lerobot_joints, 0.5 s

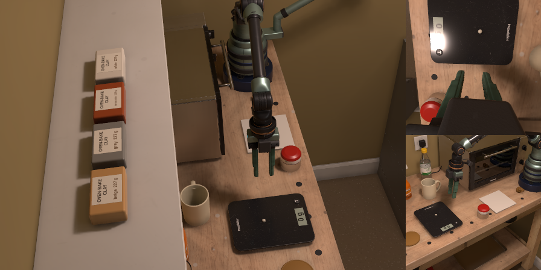R joints 4 47 66 59 -1, 563 -43 129, 14 -1 -99, -6 -100 0, 30. Camera 1616 -227 1358, -70 2 -71, 10 99 -8
{"j1.pos": 4.3, "j2.pos": 46.9, "j3.pos": 65.9, "j4.pos": 59.2, "j5.pos": -1.0, "grip.pos": 38}

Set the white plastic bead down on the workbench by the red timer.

{"j1.pos": 5.3, "j2.pos": 70.7, "j3.pos": 37.0, "j4.pos": 60.4, "j5.pos": -0.8, "grip.pos": 38}
